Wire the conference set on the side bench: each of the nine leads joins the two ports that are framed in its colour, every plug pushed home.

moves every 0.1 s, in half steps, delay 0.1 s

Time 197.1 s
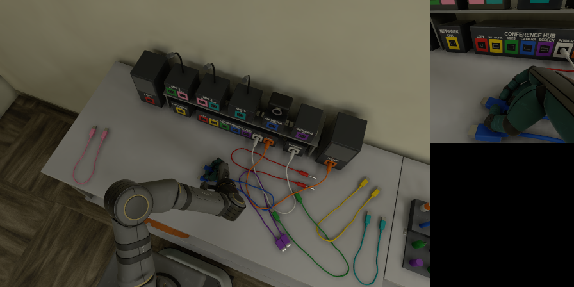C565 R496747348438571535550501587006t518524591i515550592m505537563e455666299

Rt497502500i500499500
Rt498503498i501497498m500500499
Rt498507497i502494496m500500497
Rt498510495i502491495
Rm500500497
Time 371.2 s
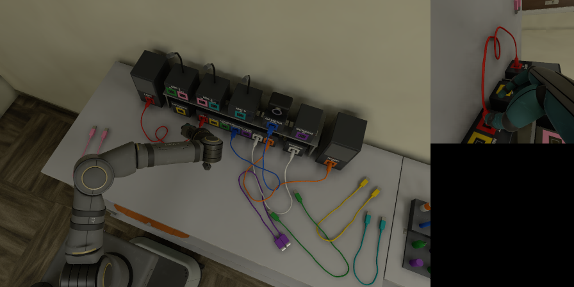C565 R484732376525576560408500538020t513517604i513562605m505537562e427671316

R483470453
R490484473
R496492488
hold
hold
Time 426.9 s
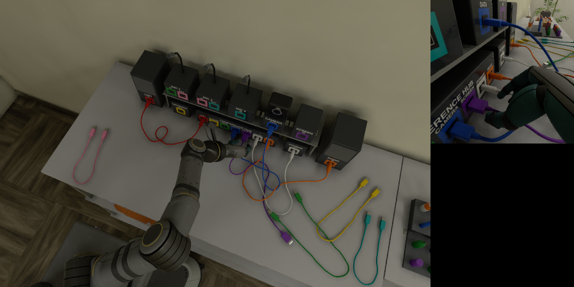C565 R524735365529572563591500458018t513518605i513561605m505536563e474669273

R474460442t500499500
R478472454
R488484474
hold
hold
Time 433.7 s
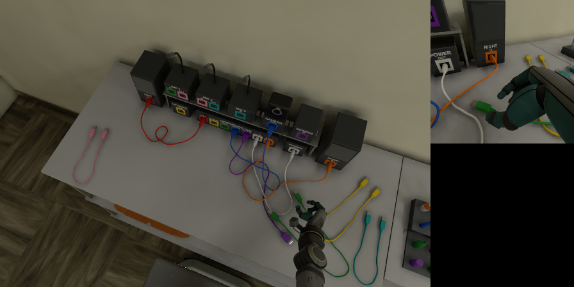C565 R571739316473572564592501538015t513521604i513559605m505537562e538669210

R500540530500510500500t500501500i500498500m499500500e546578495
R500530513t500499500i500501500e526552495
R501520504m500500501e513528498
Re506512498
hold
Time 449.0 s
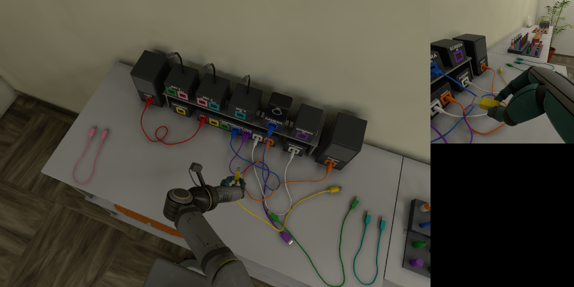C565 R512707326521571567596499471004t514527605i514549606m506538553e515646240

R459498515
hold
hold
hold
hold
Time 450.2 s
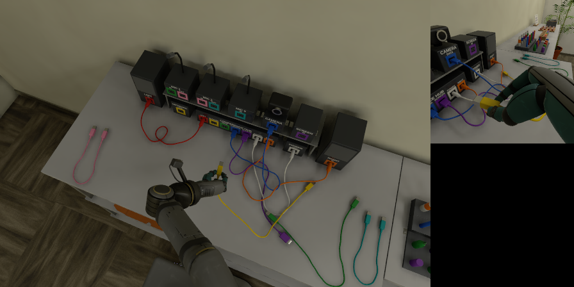C565 R505707329518571568597500474004t515527605i513549606m506538553e511645242

B497507500
B492520500
R497498500 B485534500
B481545500
B478552500
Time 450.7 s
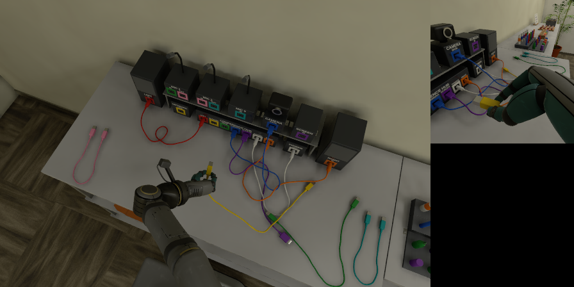C565 R491707328518571568597500474004t515527605i513549606m506538553e497645242

B477555500
B477553500
Rt500511497 B479548499
B483539499
B489527500
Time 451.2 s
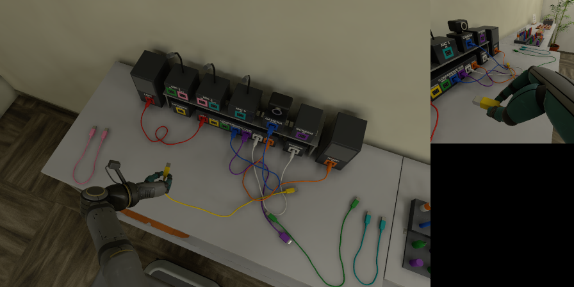C565 R462707328519570568597500474004t514527605i513548606m506538553e469645241

B495513500
hold
hold
hold
hold
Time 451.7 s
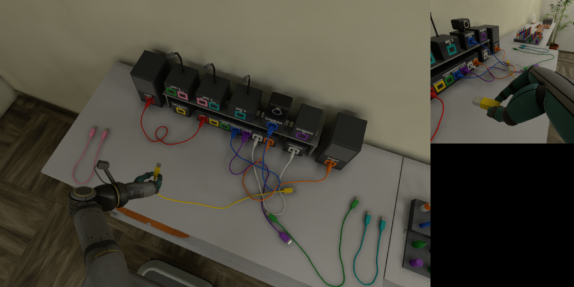C565 R459707328518571568597500474004t514527605i513548606m506538553e465645241

hold
hold
R510506510t500513496i502487495
R518514521500502500500t501515495i503485494
R532528543498504501500e456490525
R545536561500506500500e472500549
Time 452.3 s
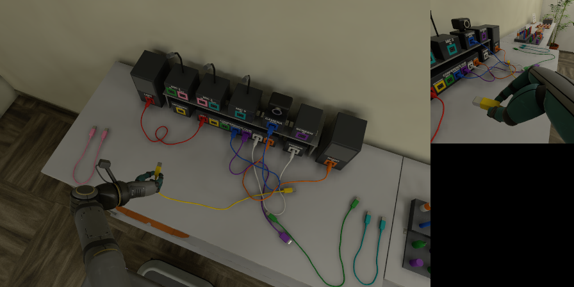C565 R461709330519571568596500473003t514527605i514548606m506538553e461644243

R558542574500508500500t502518493i503482492
R565550581500508500500t502521491i502479490
R569558583498508501500t503524490i505477489
R569560586498508501500t503527488i505474486e564574589
R568558584499508498500t503529486i505471484e569590586
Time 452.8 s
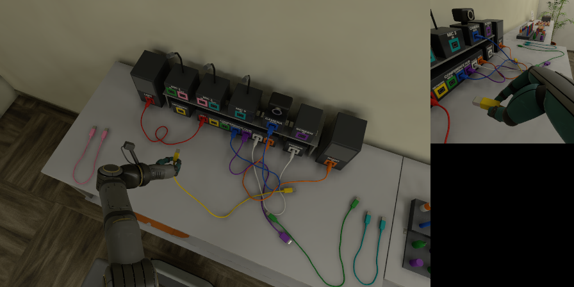C565 R474719347523571566595500468003t514528604i514548606m506538553e469654262

R568558584499508498500t504530485i507470483e564600579
R569558583500510500500i506470483e554606572
R568558584500508500500e539606566
R567556583500508500500e523602560
R564552579500508500500
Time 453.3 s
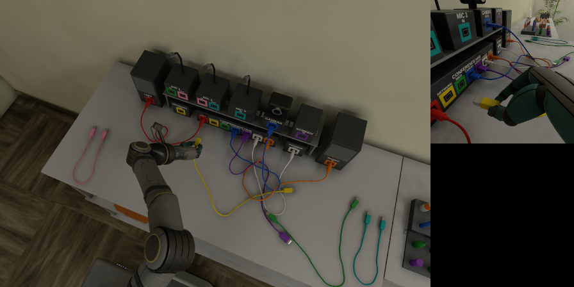C565 R489732366527572564592499461002t514528604i513548606m506538553e480676278

R553542571
R541532559
R528520541502502499500
R516510525
R508504511t503527488i506472485
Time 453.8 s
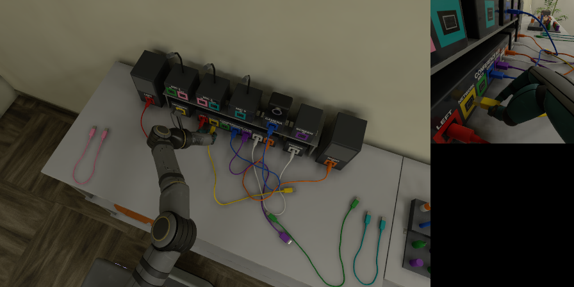C565 R499740380529572562591499458002t513528604i513548606m506538553e477688286

Rt504528487i506471484
R506504508t505529485i506470482
Ri507470482
hold
hold
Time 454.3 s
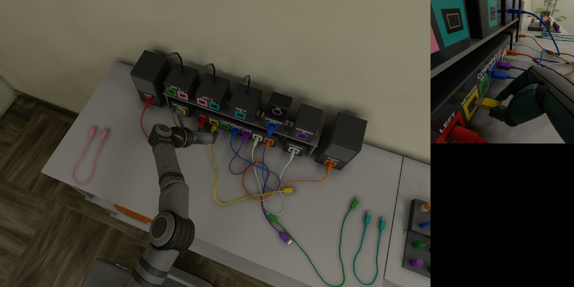C565 R499739380530572563591499458002t512529604i513548605m506538553e477688286

R499502508501504502500t507527488i506472485
R493502508501506502500t507526488i506474486e498522507
R489500508501508502500t506525489i505475487e498534511
R489500508501508502500t505524490i505475488e502542509
R494500509t504523490i505476488e500538510
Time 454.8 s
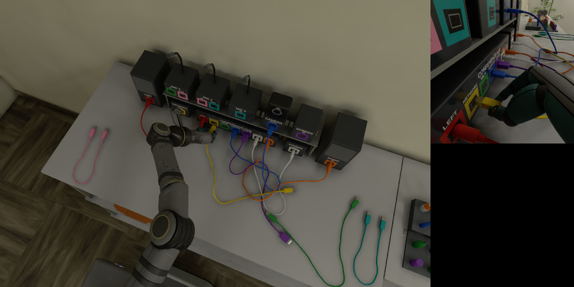C565 R498739380532572562589499454002t514528604i513548605m506538553e477693287

R500502510t503523490e500532507
R507500510t502523491i505477489e500526507
R510502513e499528506
R510502513t502522491e499530506
R510504510e499526506
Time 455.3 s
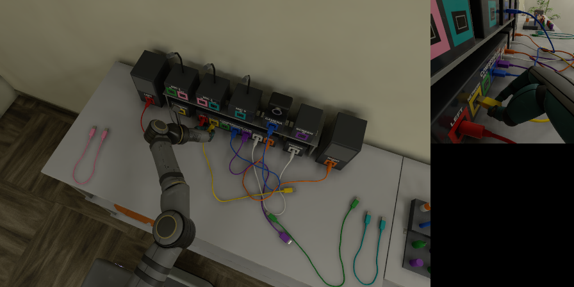C565 R497739382533572561588500453003t512527604i513548605m506538553e477699289

R509502508
R510502507
Rt508523491
hold
hold
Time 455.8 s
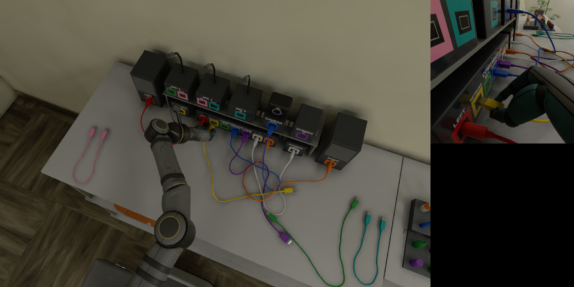C565 R497739382533572561588500453003t510528604i513548605m506538553e477700288

hold
hold
Rt509523491i504478490
hold
hold
R509502508
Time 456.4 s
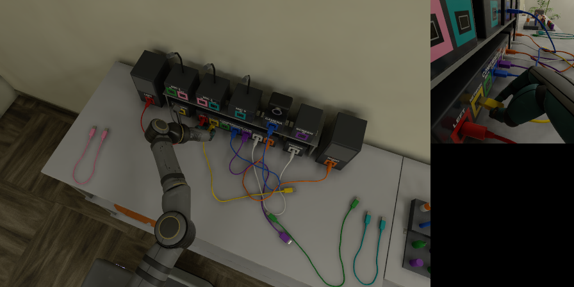C565 R497739382533572561588500453003t511528604i514548606m506538553e477700288

hold
R512502509
Rt510523490
hold
hold
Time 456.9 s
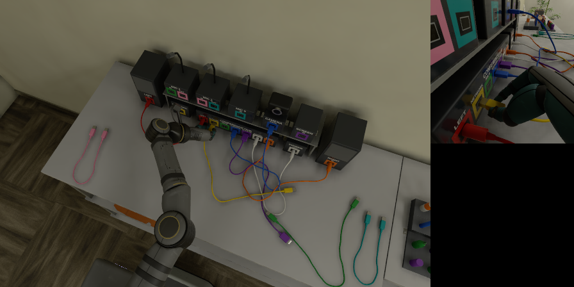C565 R498739382533572561588500453003t516527604i514548606m506538553e477700289

Rt503523491
Rt499521492
hold
R505504504
hold
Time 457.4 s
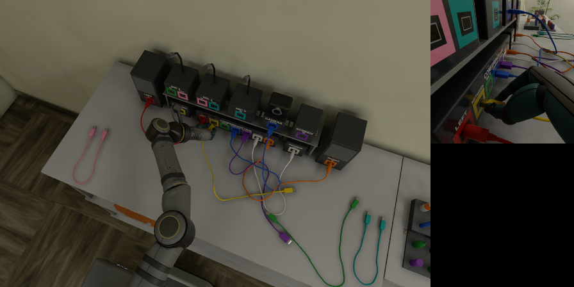C565 R498739383533572561588500453002t520528604i514548605m506538553e477700289

Rt497521491i504478489
hold
hold
hold
Rt498524489i505476487
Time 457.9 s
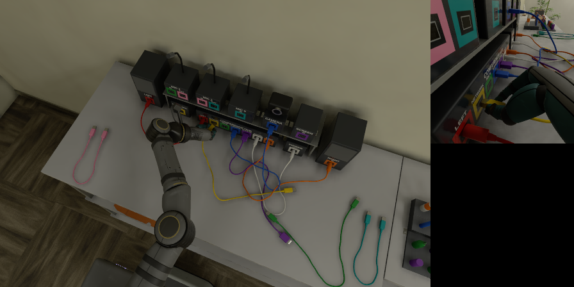C565 R498739383533572561588500453002t519528604i513547605m506538553e477700289

Rt498525489i505475487
hold
Rt498525489
hold
hold
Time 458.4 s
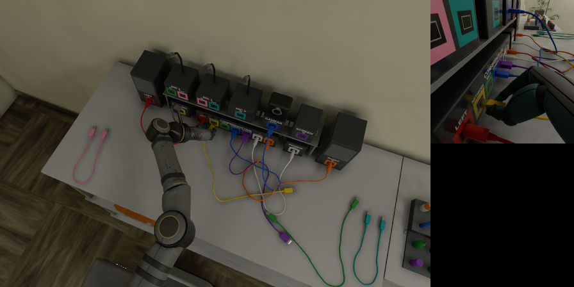C565 R498739383533572561588500453002t516528604i513548605m506538553e477700289

hold
hold
R502502499
R501502494
R498502491e507484492
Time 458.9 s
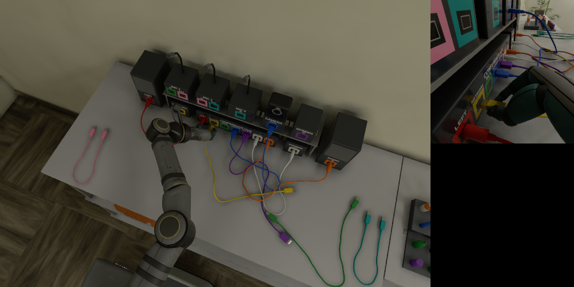C565 R498739382533572562588500453002t515528604i513548605m506538553e477700288

R496500488t500523491i505477488
R497498490t499515495i503484493m500500499
Rt498512496i502487495
hold
hold
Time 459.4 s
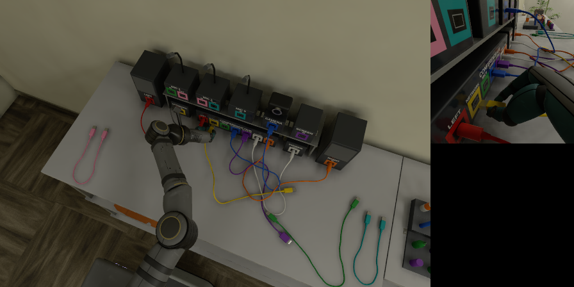C565 R498739381533572562588500453004t514527604i513548605m506538552e478698288

Rt500513496
hold
R499498498
hold
hold
hold
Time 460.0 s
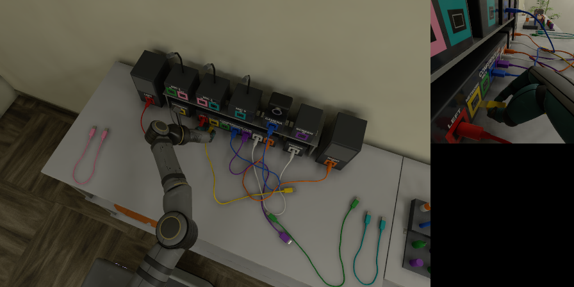C565 R497739381533572561588500453004t513526605i513548605m506538552e478698287

R502498499509500498500
R502500499515498496500e513492490
R504500499519498496500
R504498499518498494500e512486489
R503498498512498496500
hold
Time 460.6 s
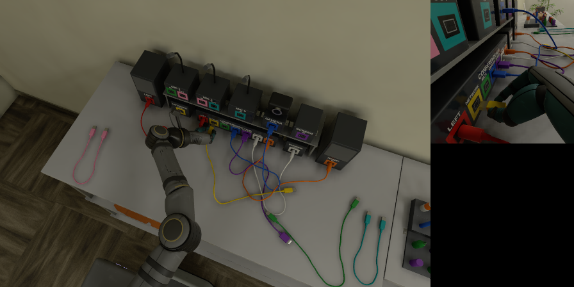C565 R498739381534563570589502454004t513526605i513548605m506538552e481696285

R502500499503500500500
hold
hold
R500500500503498498500e499490498
R500500500505496496500t501513496i502489496m500500501e498488501
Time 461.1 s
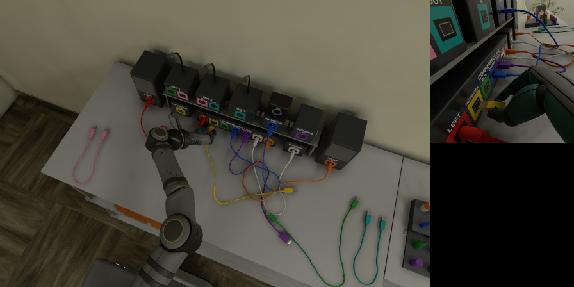C565 R498739381534562571589503455004t513526605i513548605m506538552e481696285

R500500503505496496500e497488500
R504500505t501512496e496492501
R503500508e492494503
R506498508
R503498508
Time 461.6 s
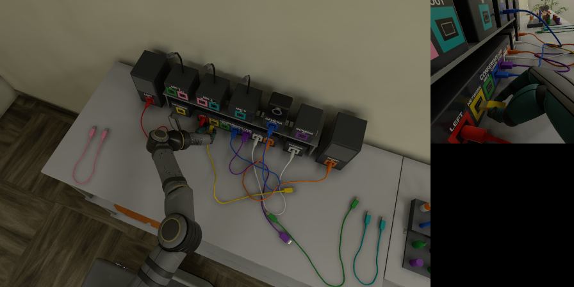C565 R498739382534559573590502456004t514526604i513548605m506538553e480694285

R502498506
R501500504
hold
Rt501514496i502487495
Rt502516495i503485494
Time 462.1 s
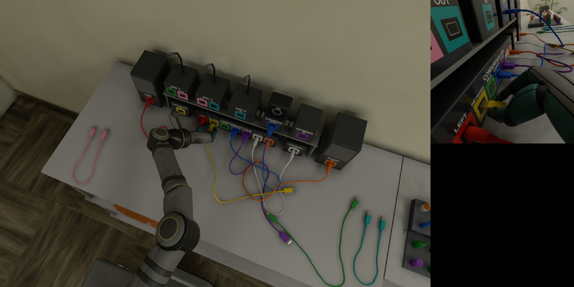C565 R498739383534560573590502456004t514527604i513548606m506538553e479694286

Rt502518494i503482493
Rt503522491i504478489
R501500502500502497500t503525489i503473486
R500500503501502494500i501473485
R501500504501504494500t503525489
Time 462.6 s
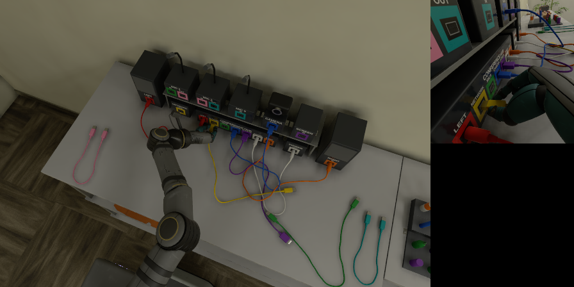C565 R498739383535559573590502456002t514528604i514548606m506538553e479695286

R500500507499506496500t503523490i504476488
R498500511500506497500t503526488i505474486e488532514
R500500510500508500500e494546509
R505502506t503525489e499542508
R505500504500504500500
